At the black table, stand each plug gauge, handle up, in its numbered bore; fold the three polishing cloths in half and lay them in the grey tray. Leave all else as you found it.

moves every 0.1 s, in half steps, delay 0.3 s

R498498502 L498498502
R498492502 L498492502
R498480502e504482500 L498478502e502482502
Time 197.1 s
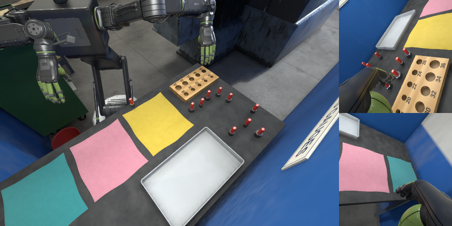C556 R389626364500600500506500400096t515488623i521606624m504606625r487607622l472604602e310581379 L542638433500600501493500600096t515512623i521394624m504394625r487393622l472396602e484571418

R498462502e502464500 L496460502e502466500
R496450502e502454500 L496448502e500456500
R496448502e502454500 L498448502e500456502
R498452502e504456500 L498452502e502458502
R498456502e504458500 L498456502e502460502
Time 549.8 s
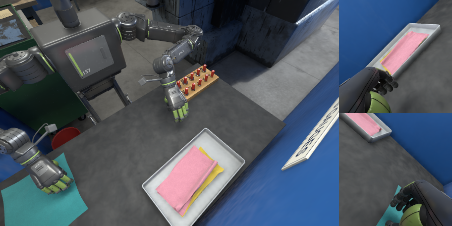C556 R399663283502600498572497431026t515526624i521568626m504568625r488568622l472570609e306602316 L503654350503600494452507588060t515491625i521417625m504416625r488416621l472413609e528617441

L498498504500498500500
L500498502
hold
hold
hold
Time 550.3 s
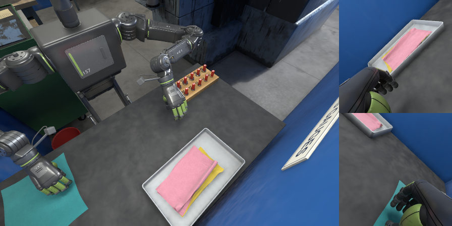C556 R396666283501600498572498431026t515526624i521568626m504568625r488568622l472570609e305603318 L502654352504600495448506585060t515491625i521417625m504416625r488416621l472413609e528617441

hold
R504498502 L502500504
L504500504
hold
L500498502
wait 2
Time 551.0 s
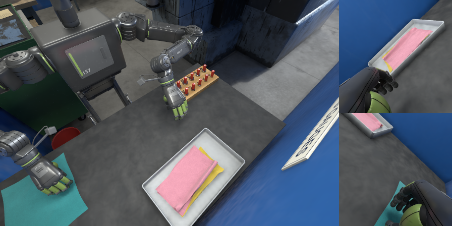C556 R397666283501600498572498431026t515526624i521568626m504568625r488568622l472570609e305603317 L503655353504600495447506585060t515491625i521417625m504416625r488416621l472413609e528617441

Rt500494501i500508500m500503500
Rt499475501i500529498m499518500r499510501l500503500
Rt500454494i500548490m499538496r499528499l498516499
Rt499450485i500550483m500551487r500548491l495538489
Rt498463483i500531485m501543484r501546486l495544480
Rt500480486i500516489r501535484l499532481
Ri500506495m500511493r500517489l502517487
Rt502497496l502509491
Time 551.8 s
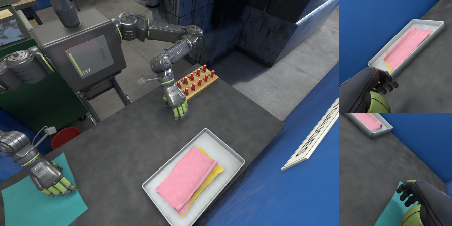C556 R397666283501600498572498431096t515484621i521613618m503604622r487596621l470588608e305603317 L503655352504600495448506585060t515491625i521417625m504416625r488416621l472413609e528617441

Rr500502498
R500500502500502500500l500503496
R500502502
R500506502500502500500
R498510502500502500500
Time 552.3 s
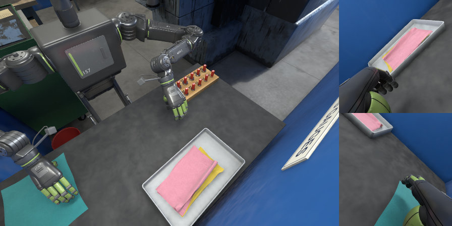C556 R397666283501600498572498431096t515464606i521629607m504630609r487630605l469624585e305603317 L503655352504600495448506585060t515491625i521417625m504416625r488416621l472413609e528617441

R498514502500504500500
R500518502500504500500
R500520500500504502500
R498520500502506502500
R498518500502506500500
